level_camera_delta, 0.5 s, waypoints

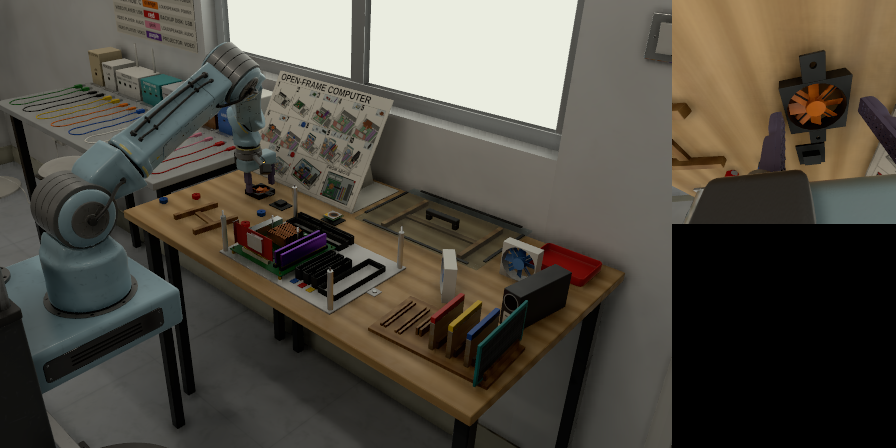R -223 713 1572, 0 100 0, 69 0 72, 66. Base. Camera 742, 0 46 89, 100 0 0

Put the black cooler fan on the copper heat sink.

R500514502500500501500 B500501500
